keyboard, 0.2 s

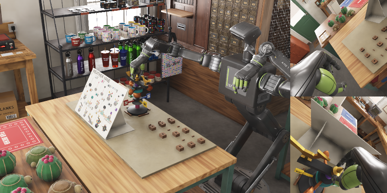R -48 766 1901, -3 100 -1, -88 -3 -47, 10, tips 15 30 124, 15 67 125, 7 44 70, -10 41 62, -21 40 56. L 456 653 1457, -1 100 1, 91 0 41, 21, tips 15 -22 124, 15 -72 126, 6 -43 74, -10 -40 66, -21 -39 59. Base. Camera 1008, 0 42 91, 100 0 0

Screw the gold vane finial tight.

R> z6 thumb -2 -11 2 index 0 10 2
